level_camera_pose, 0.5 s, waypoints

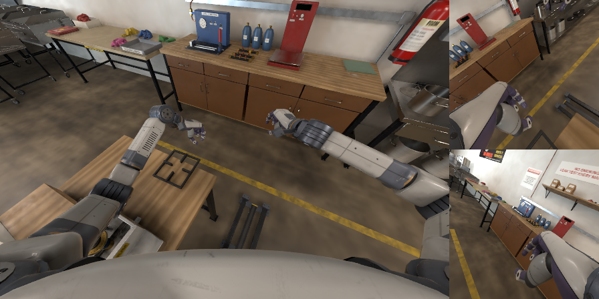R 187 440 467, -24 89 39, -11 -43 90, 17, tips 15 24 124, 15 69 125, 7 43 74, -10 40 66, -21 39 59. L -125 554 489, 14 98 -15, -72 0 -70, 8, tips 15 -30 123, 16 -63 124, 6 -44 74, -10 -40 65, -21 -39 59. Base. Head 0 52. Camera 1524, 0 79 62, 100 0 0
R547610367476589539489457590017t500500500i500500500m500500500r500500500l500500500 L469638372514598485428500430008t500500500i500500500m500500500r500500500l500500500 B500500500 E500500

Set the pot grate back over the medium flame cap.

R516626361476592532543480588017 L470638373515597484426500433017t499506501i499494502m500500501r499500501l500500501
